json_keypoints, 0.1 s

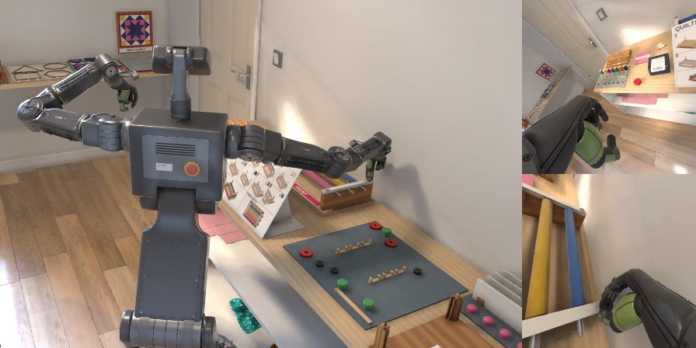R 473 -699 925, -1 0 -100, 99 -15 -1, 18, tips 15 28 124, 24 60 125, 6 63 125, -10 40 61, -21 39 56. L 400 267 1168, 0 -1 -100, -96 27 0, 16, tips 17 -26 107, 17 -69 108, 6 -44 74, -10 -40 66, -22 -39 60. Base. Camera -1476 -281 1857, 90 1 -44, 4 -100 6
{"right": {"points": [473.5, -698.3, 1045.3, 453.7, -695.9, 925.4, 491.7, -701.7, 925.2], "thumb": [15.4, 28.2, 124.0], "index": [23.8, 60.4, 125.0], "middle": [6.0, 62.8, 125.0], "ring": [-9.5, 40.4, 61.3], "little": [-20.8, 39.4, 56.0]}, "left": {"points": [400.1, 267.7, 1288.0, 382.7, 271.7, 1168.0, 417.0, 262.1, 1168.0], "thumb": [16.8, -25.8, 106.6], "index": [16.9, -68.9, 108.1], "middle": [6.4, -43.8, 73.8], "ring": [-9.9, -40.3, 66.0], "little": [-21.6, -39.1, 59.9]}, "base": [0.0, 0.0, 0.000]}

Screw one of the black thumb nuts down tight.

{"right": {"points": [473.6, -698.5, 1045.5, 461.0, -697.2, 925.6, 484.3, -700.7, 925.5], "thumb": [17.5, 51.3, 116.0], "index": [21.8, 49.4, 121.1], "middle": [5.9, 50.7, 120.0], "ring": [-9.5, 40.4, 57.9], "little": [-20.6, 39.6, 53.6]}, "left": {"points": [399.9, 267.8, 1288.1, 382.5, 271.6, 1168.1, 416.9, 262.0, 1168.1], "thumb": [16.7, -25.8, 106.6], "index": [17.0, -68.6, 108.2], "middle": [6.5, -43.9, 73.9], "ring": [-10.0, -39.7, 65.7], "little": [-20.6, -39.1, 59.4]}}
